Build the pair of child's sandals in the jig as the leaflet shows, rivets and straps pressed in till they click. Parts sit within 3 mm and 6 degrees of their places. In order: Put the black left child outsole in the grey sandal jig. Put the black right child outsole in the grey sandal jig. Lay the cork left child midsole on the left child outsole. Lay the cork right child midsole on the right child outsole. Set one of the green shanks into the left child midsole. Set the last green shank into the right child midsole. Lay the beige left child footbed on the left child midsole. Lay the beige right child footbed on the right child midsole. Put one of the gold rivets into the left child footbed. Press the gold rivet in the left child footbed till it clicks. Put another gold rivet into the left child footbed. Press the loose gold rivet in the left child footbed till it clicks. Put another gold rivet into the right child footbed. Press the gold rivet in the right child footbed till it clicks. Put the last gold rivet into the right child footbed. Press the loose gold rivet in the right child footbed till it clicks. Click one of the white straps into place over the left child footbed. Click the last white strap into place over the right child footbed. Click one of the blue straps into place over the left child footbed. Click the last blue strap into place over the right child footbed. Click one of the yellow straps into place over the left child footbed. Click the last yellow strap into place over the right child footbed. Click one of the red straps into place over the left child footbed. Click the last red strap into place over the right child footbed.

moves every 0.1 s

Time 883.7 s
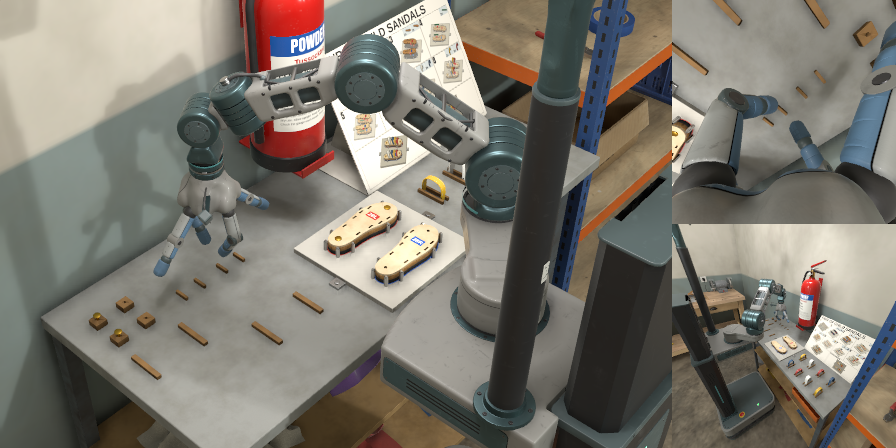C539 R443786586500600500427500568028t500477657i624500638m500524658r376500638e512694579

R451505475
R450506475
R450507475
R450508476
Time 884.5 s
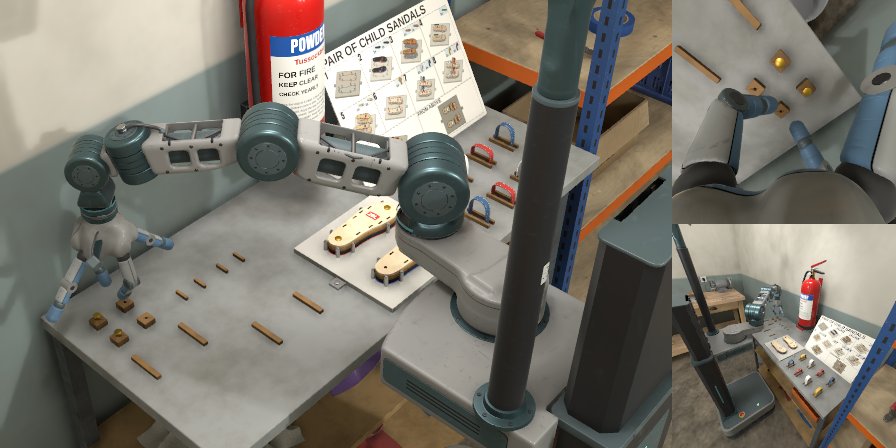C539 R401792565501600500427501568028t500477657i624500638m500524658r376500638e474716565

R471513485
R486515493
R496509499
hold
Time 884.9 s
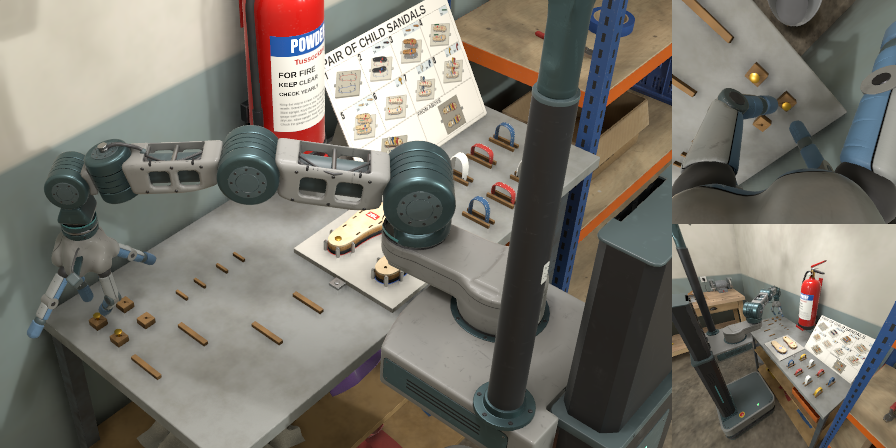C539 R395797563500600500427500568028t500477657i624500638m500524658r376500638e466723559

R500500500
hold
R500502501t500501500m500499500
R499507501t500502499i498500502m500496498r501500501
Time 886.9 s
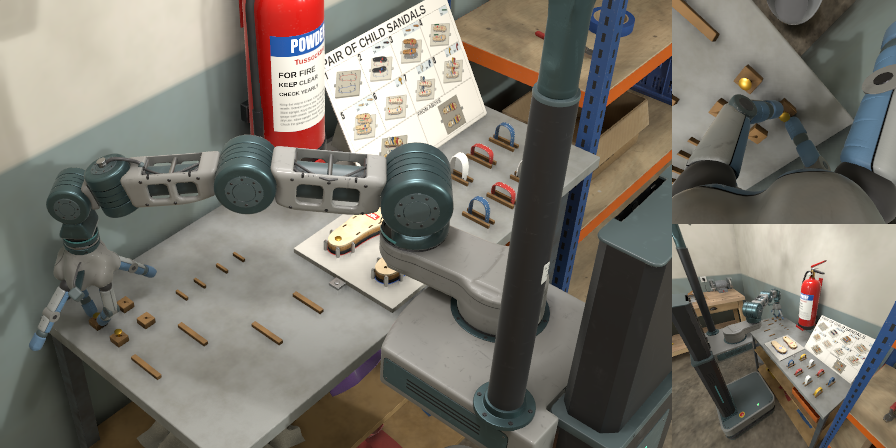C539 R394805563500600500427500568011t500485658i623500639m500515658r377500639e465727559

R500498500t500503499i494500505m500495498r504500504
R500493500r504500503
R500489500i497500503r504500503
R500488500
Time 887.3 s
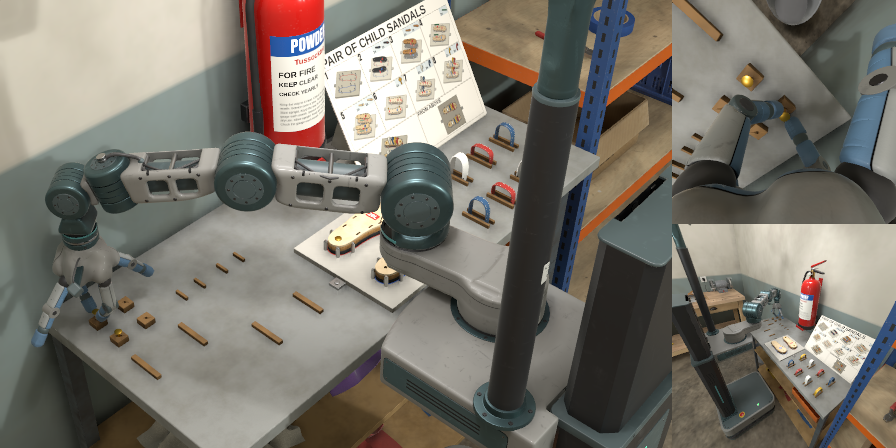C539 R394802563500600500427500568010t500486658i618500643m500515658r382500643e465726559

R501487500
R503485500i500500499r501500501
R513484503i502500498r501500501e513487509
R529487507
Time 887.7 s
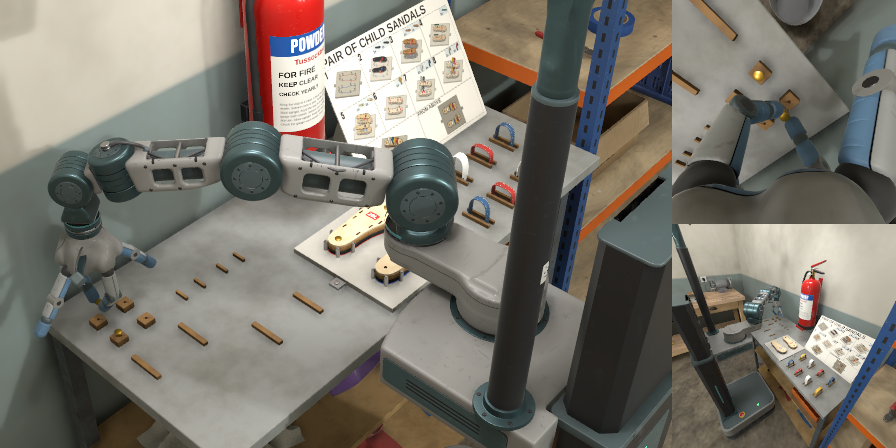C539 R398796564500600500427500568010t500486658i618500643m500515658r384500645e468721560

R543489511
R551490511
R554491511
R555491511
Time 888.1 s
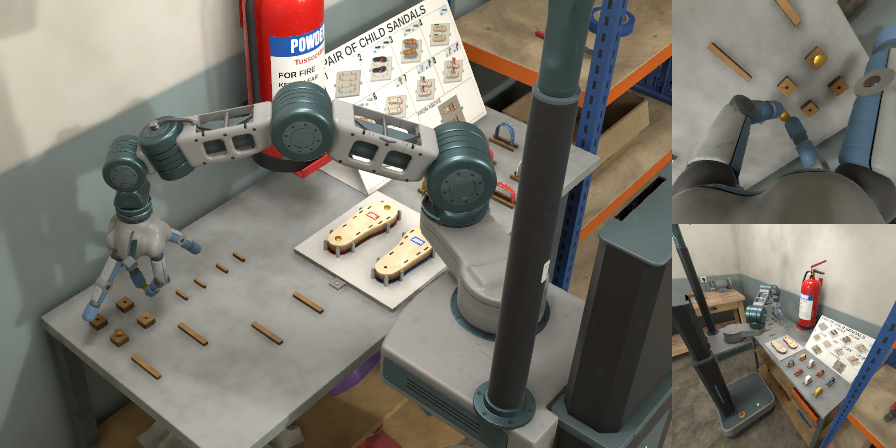C539 R416793568499600501427499568010t500486658i619500643m500515658r384500645e487708568

R555492512
R554493511
R554494512e546478509
R555495512e545479507
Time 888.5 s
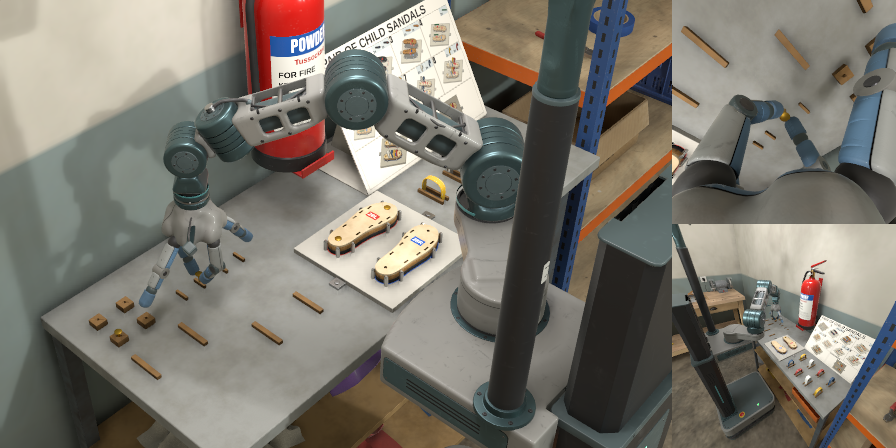C539 R443789573499600500427499568010t500486658i619500643m500515658r384500645e507697572

R555496512e545480505
R555496512
R555498512
R555500512
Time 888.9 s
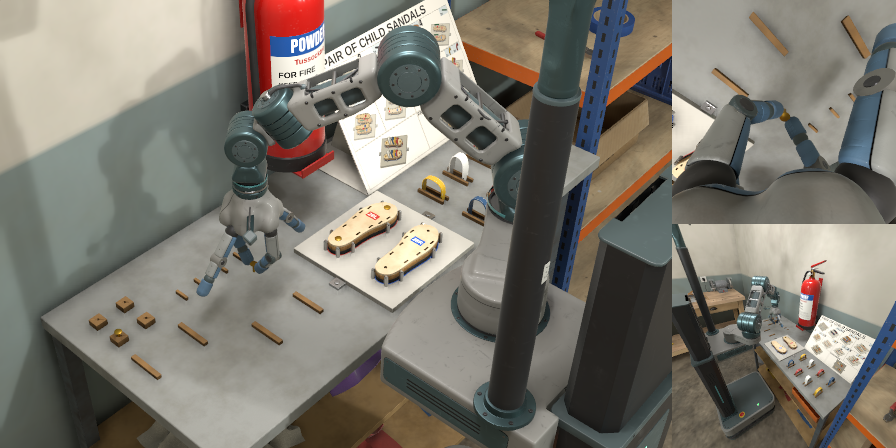C539 R467788578499600500427499568010t500486658i619500643m500515658r384500645e527688574

R554500512
R554500512
R554501512
R554503512
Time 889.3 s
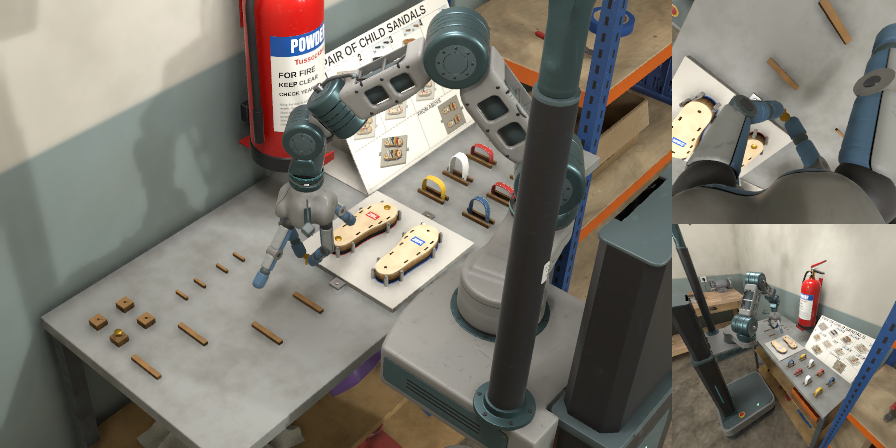C539 R490789583499600500427499568010t500486658i619500643m500515658r384500645e545680573

R554504512
R554505512e536491495
R553505512
R552505511
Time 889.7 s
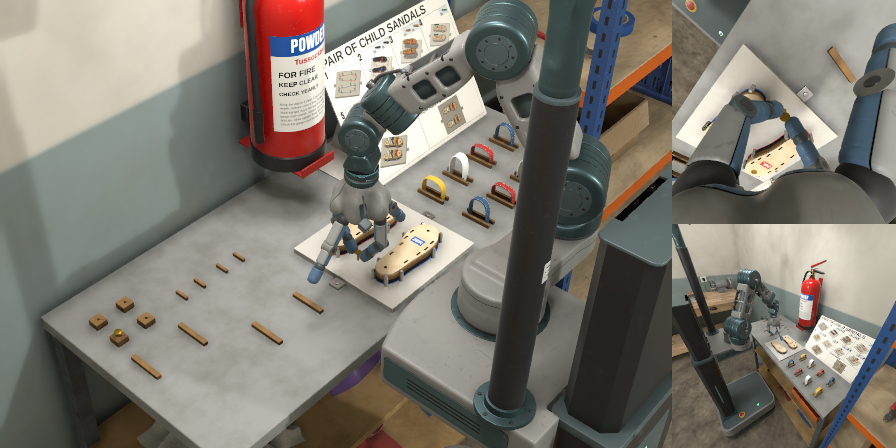C539 R514791588499600500427499568010t500486658i619500643m500515658r384500645e560675571

R541508509
R526510506
R512509503
R504505501
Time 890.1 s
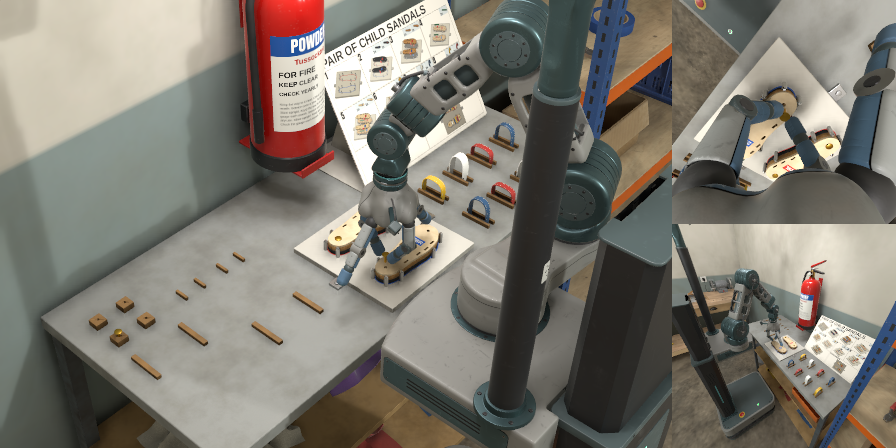C539 R524794590500600500427500568010t500486658i619500643m500515658r384500645e566674571

hold
hold
R500503499
R501506499500501499500
R501507499
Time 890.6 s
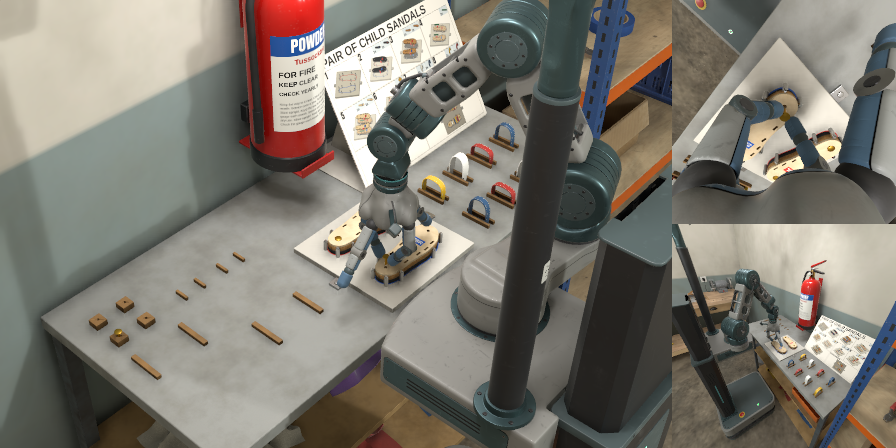C539 R524796590500600500427500569010t500486658i619500643m500515658r384500645e565675572

R500506499500500500500
R500506500
R500506500
R500504500
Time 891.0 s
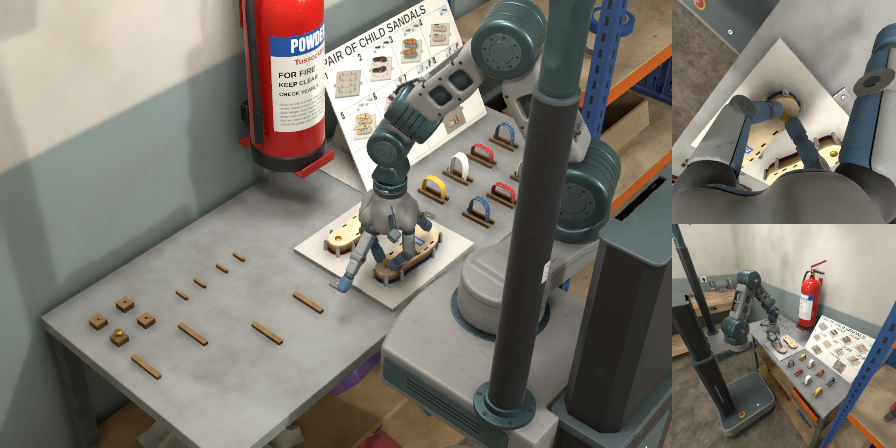C539 R524798590500600500427500569010t500486658i619500643m500515658r384500645e563676572

hold
R500500500
hold
Rm500497499
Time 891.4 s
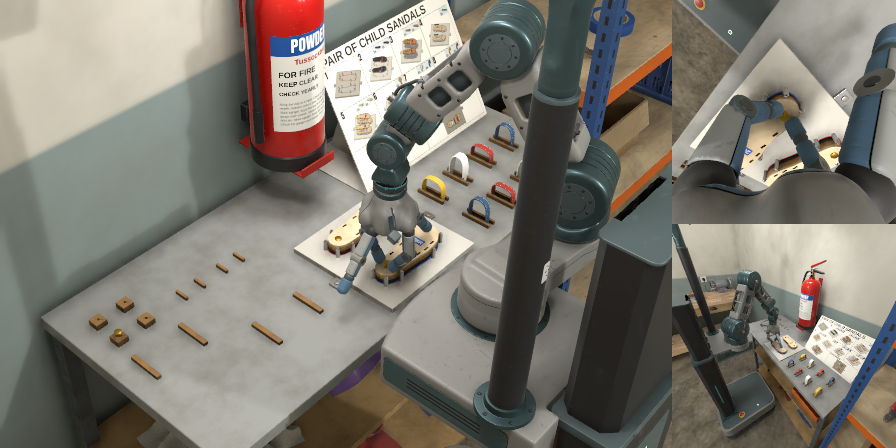C539 R524799590500600500427500569010t500486658i619500643m500515658r384500645e563676572

Rt500501500m500499500
Rt500499500m500501500
Rt500496500m500503500
hold
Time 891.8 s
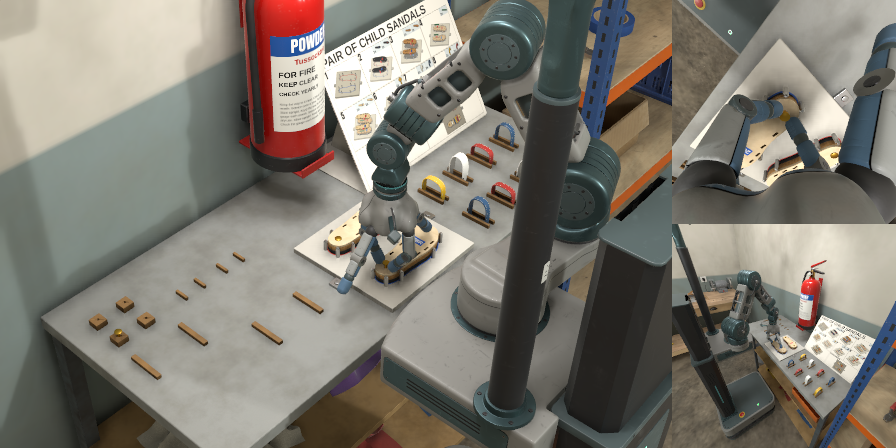C539 R524799590500600500427500569012t500485658i619500643m500516658r384500645e563676572

hold
Ri502500498r496500497
Ri504500497r494500495
R500499500t500495500i504500496m500505499r494500495
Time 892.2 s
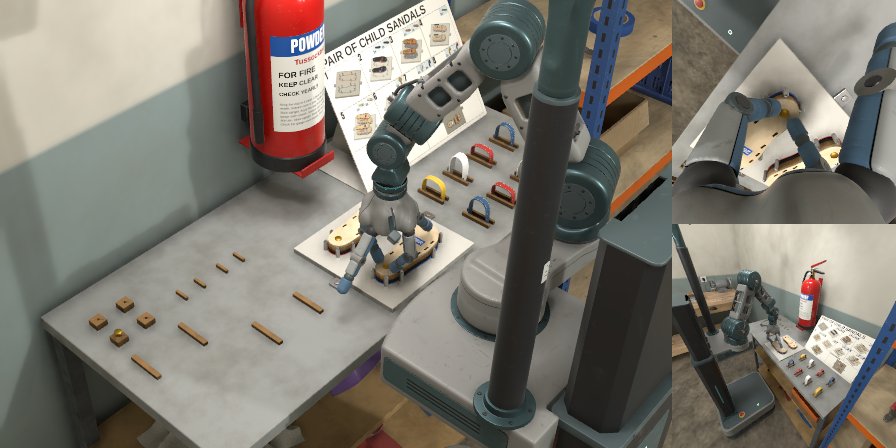C539 R524799590500600500427500569017t500482658i620500642m500518658r382500643e563676572

R501495499t500493500m500506499r495500496
R502491498i502500498
R506493494
R509498491
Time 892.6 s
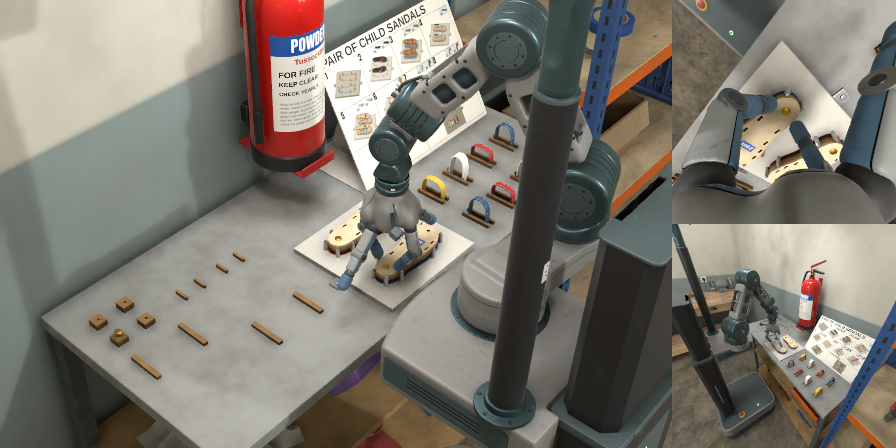C539 R525796588500600500427500569030t500475658i623500639m500524657r376500638e566674571

R509502491
R508504493
R504507497
R501510499
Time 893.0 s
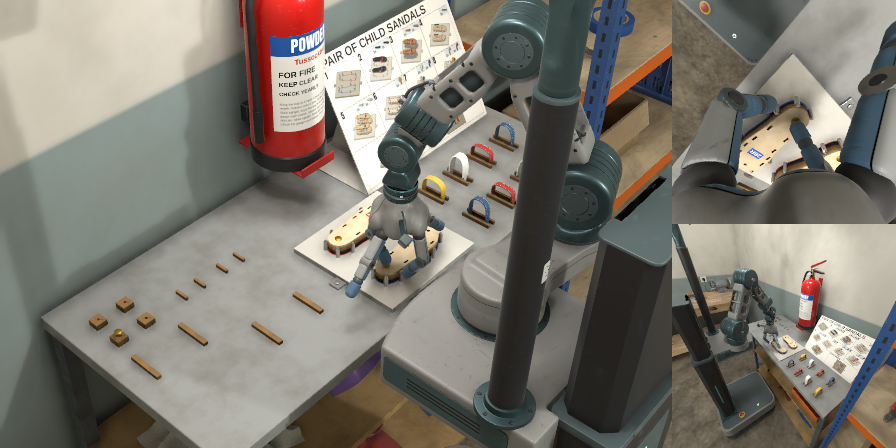C539 R528797585500600500427500569030t500475658i624500639m500524657r376500638e566674570

R499512500
R500514500e492509502
R502517499499500499500m500505504e491510503
R503519497m500508506
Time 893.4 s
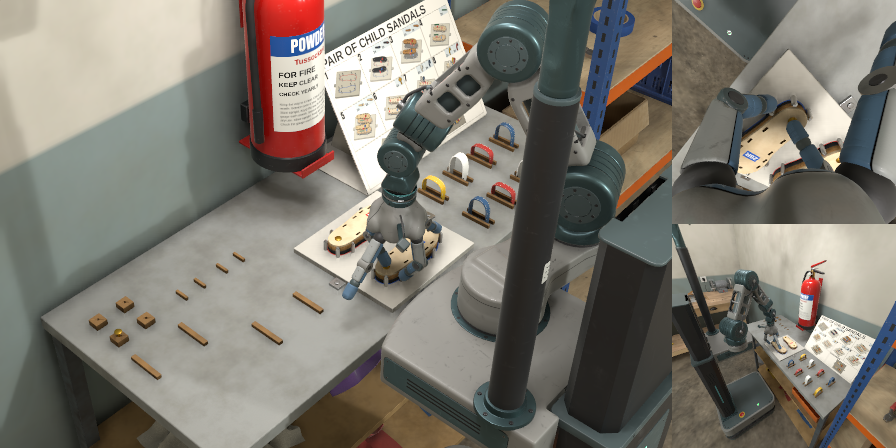C539 R527800587498600502428498569024t500475658i624500639m500518652r376500638e565675570

R504519496m500511508
R506515495m500515510
R507504493m500518512
R507493493m500520513
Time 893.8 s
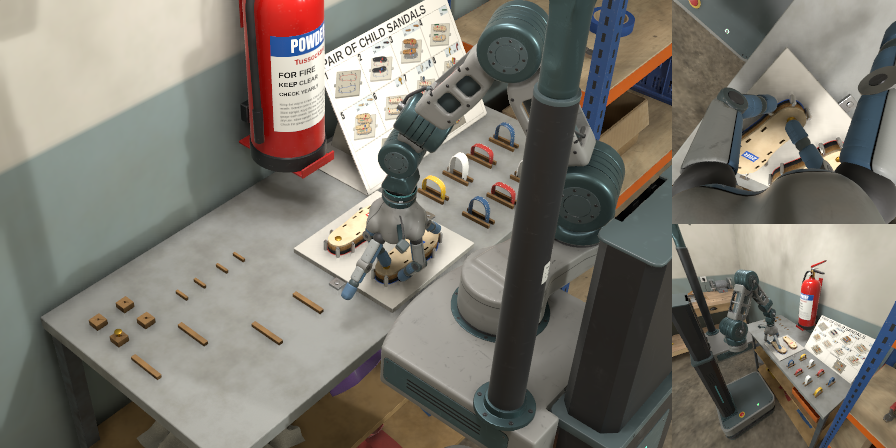C539 R527800587498600502428497569024t500475658i624500639m500518653r376500638e566675570

R505485496m500519511
R501480499m500515507
R500485500m500499499
Rm500491495
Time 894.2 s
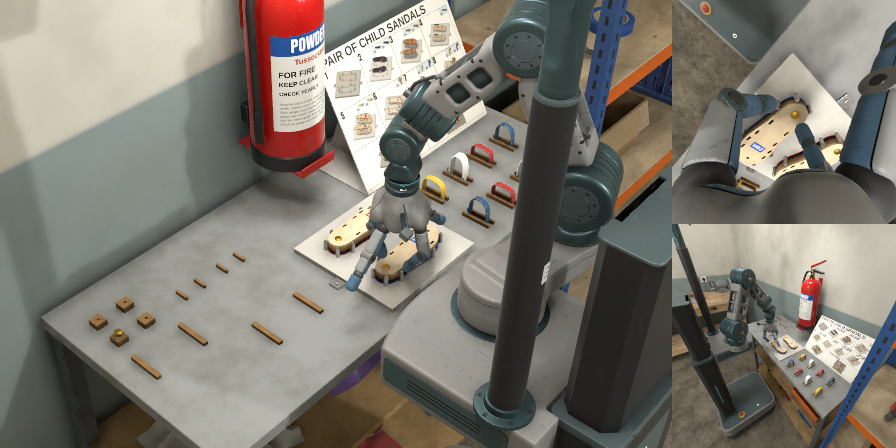C539 R528793585500600500428500569041t500475658i624500639m500535663r376500638e571672568

hold
Rm500494496
R500498500t500501499m500496498
R499491499
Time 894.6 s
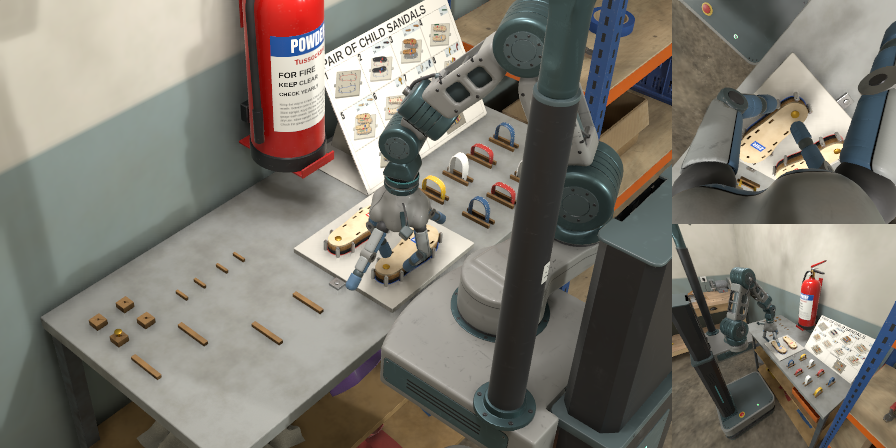C539 R528793585500600500428500569031t500475658i624500639m500525658r376500638e571672568

R496483499t500501500
R486483496
R474488493
R460493489
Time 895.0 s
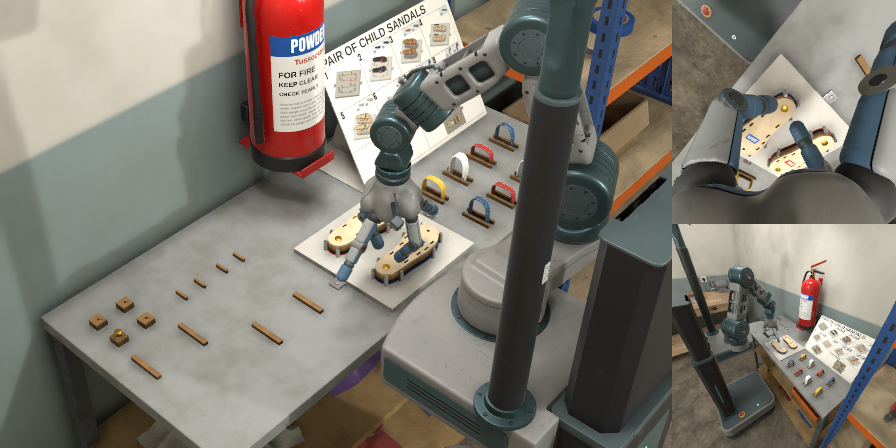C539 R524787584500600500428500569029t500476658i624500639m500524657r376500638e571671567

R451495486
R447495485
R446496485
R446497485
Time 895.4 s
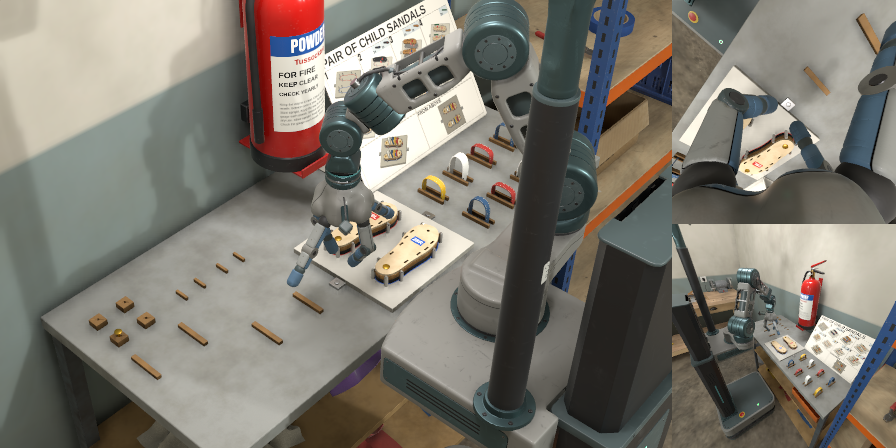C539 R500784578501600500428500569029t500476658i624500639m500524657r376500638e556674570

R446499485
R447500485
R447500485
R446501485
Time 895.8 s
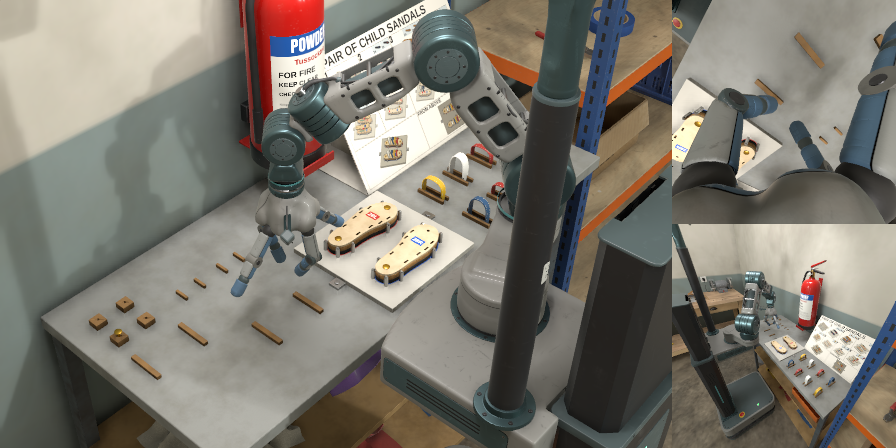C539 R477784572501600500428501569029t500476658i624500639m500524657r376500638e538680570

R446502485500499501500
R446504485
R447505485
R447505485e458524493
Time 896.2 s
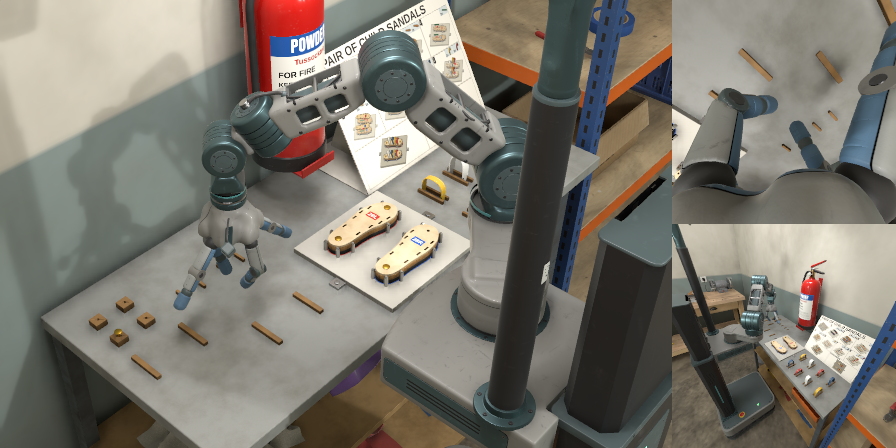C539 R454785565501600500427501568029t500476658i624500639m500524657r376500638e518689569

R447506485
R448507486
R447509485
R447510485
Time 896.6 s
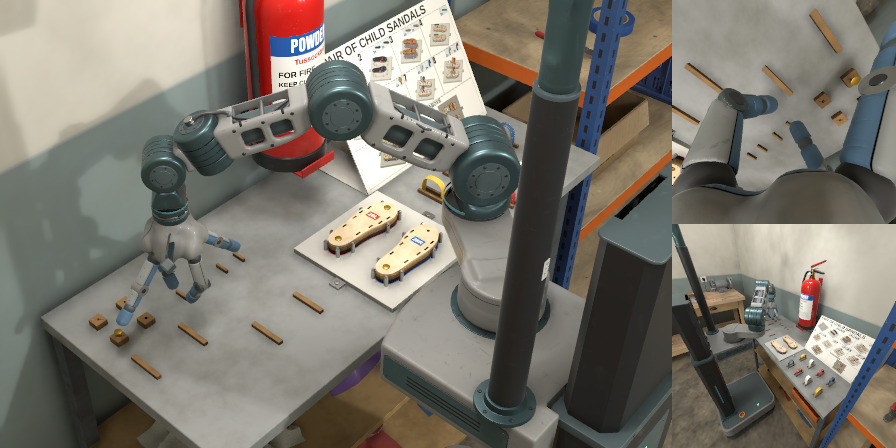C539 R431788559501600500427501569029t500476658i624500639m500524657r376500638e498700566

R448510485
R449511486
R453511487e461528484
R469514492e475525489
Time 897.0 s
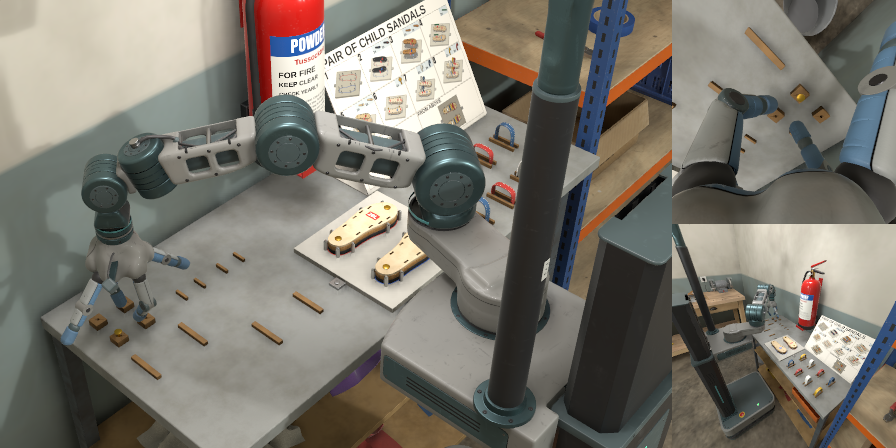C539 R409793553501600500427501569029t500476658i624500639m500524657r376500638e479711560

R486515497
R496509501
hold
hold
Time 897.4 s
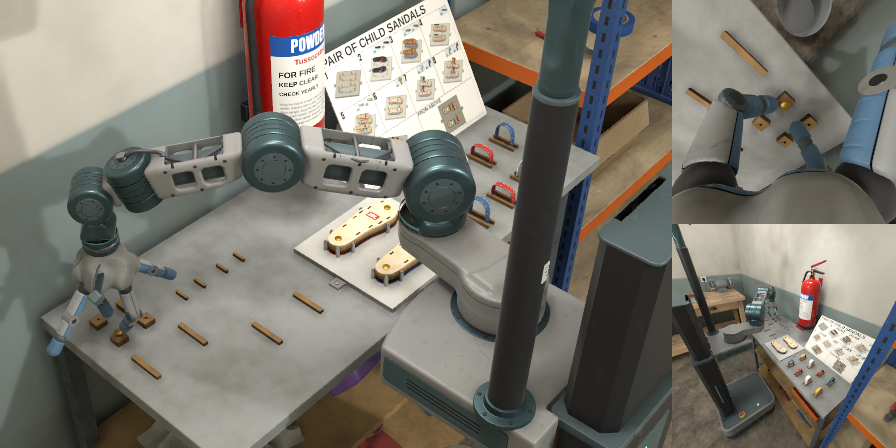C539 R405797552500600500427500568029t500476658i624500639m500524657r376500638e475716558

R500500500
R500502500t500504500m500496500
R500510500t500503499i499500501m500497499r501500501
R500518501t500503500i500500499m500497500r500500499
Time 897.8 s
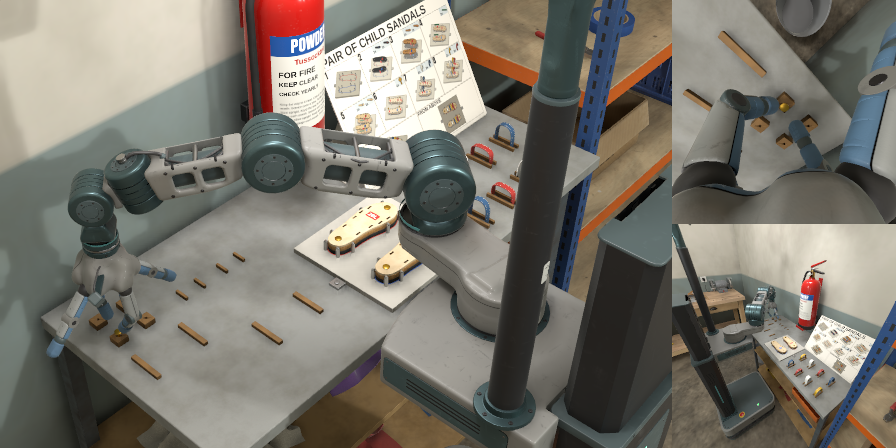C539 R405799552500600500427500568024t500479657i624500639m500521657r376500639e475717558

R500519502t500502499i499500500m500497499r501500500
R499515501t500499500i501500499m500501500r499500499
R500508500t500502499i499500501m500498499r501500502
Rt500499500i501500499m500501500r499500500
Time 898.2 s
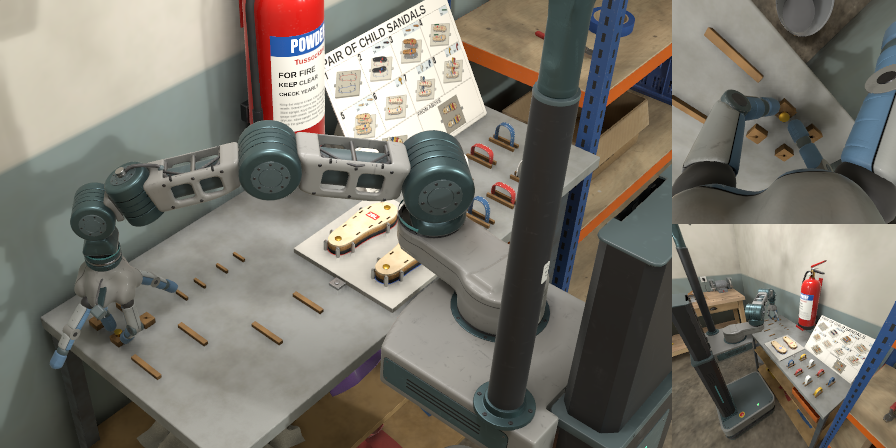C539 R405805553500600500427500568022t500480657i623500638m500520657r376500638e474720558

Rt500501500i498500502m500498500r502500502
Rt500503501i501500499m500497501r499500499
hold
Rt500504501m500496501
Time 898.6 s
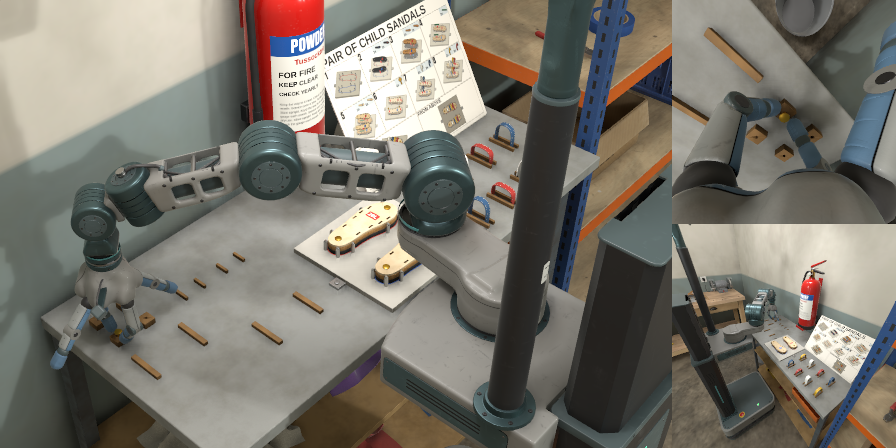C539 R405805553500600500427500568018t500482657i623500639m500518657r377500639e474720558

Rt500505500m500495500
Rt500506500m500495500
Rt500504500m500497500
Rt500502498i498500502m500496497r502500502
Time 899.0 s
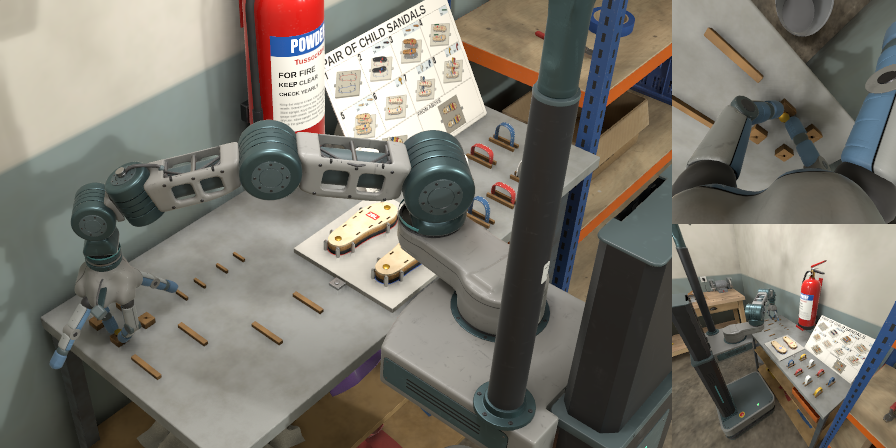C539 R405805553500600500427500568011t500486659i624500638m500516659r376500638e474720558

Ri497500503m500496497r504500504
R500500500i496500503r505500504
R500496500i495500504r503500502
R500491500i495500504r502500501
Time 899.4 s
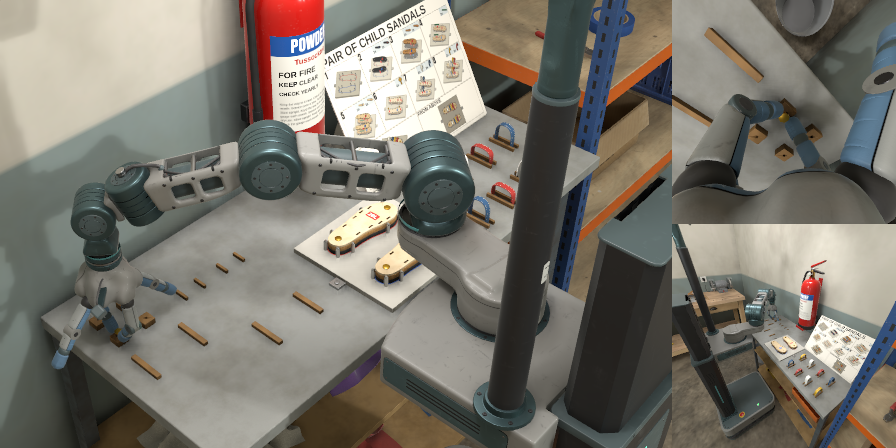C539 R405805553500600500427500568011t500486657i620500641m500515657r381500642e474719558

R500489500i498500502r503500503
R500488500i498500502
R502486501
R506484503r501500500
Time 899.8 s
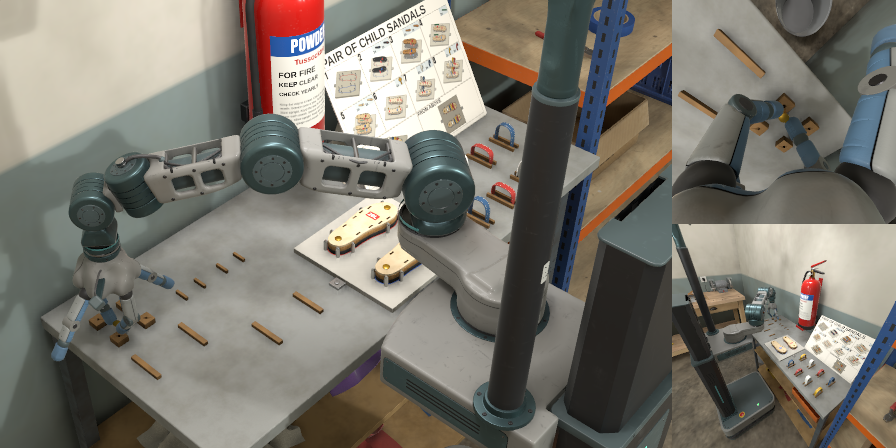C539 R405799553500600500427500568011t500486657i617500644m500515657r383500644e475716558

R518486509i499500501r498500498
R532490515
R543492520e540480519
R548492522
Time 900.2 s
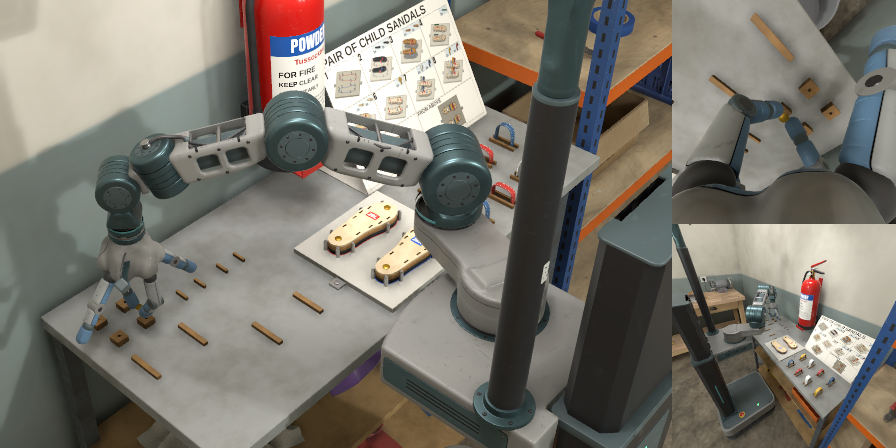C539 R417795558499600500427499568011t500486657i616500645m500515657r381500643e487708564

R550492523
R550492523
R550493523
R550494523
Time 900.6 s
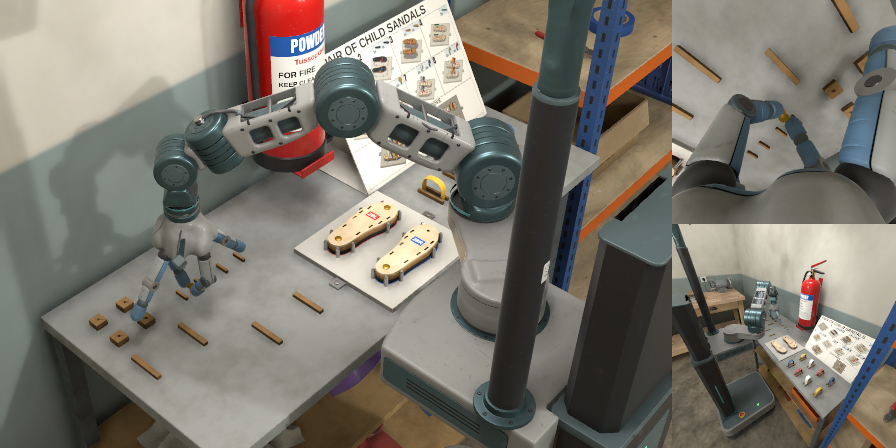C539 R439791568499600500427499568011t500486657i616500645m500515657r381500643e506698570

R550495523
R550495523e542484509
R550496523
R550496523
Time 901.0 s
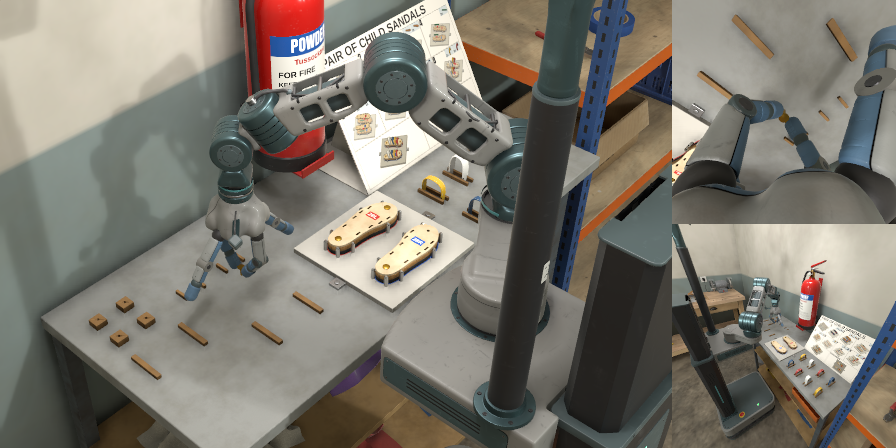C539 R458790576499600500427499568011t500486657i616500645m500515657r381500643e524689574

R550497523
R550498524
R550499524
R549500523
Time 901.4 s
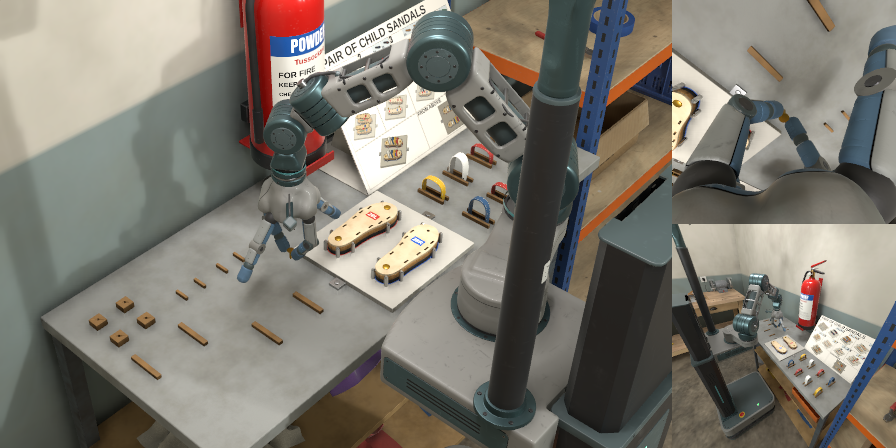C539 R483788588499600500427499568011t500486657i616500645m500515657r381500643e541682576

R550501523
R550501523
R550501523e535492500
R550502523e534494499
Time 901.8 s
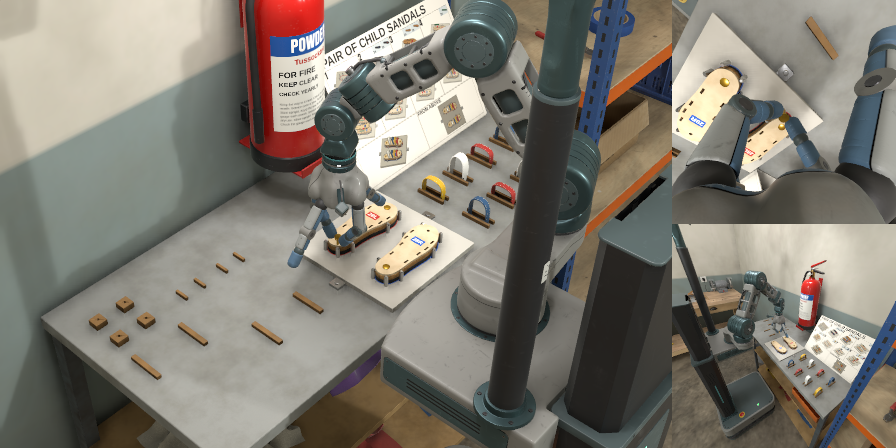C539 R504789597499600500427500568011t500486657i616500645m500515657r381500643e556677577

R550503523
R549504524
R549505524
R550505523
